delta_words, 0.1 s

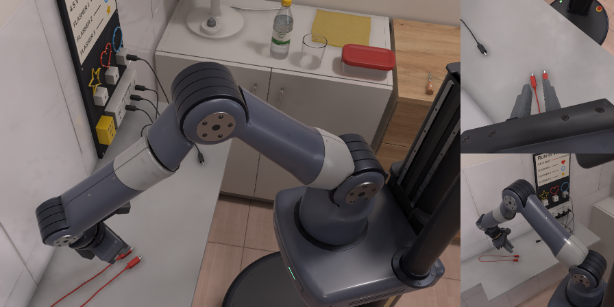R -199 898 509, 27 90 33, 75 2 -66, 22. Base. Camera 990, 3 76 65, 100 -4 0

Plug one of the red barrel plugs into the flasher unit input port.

R right 4 down 20 near 15 cw 2 B500500500
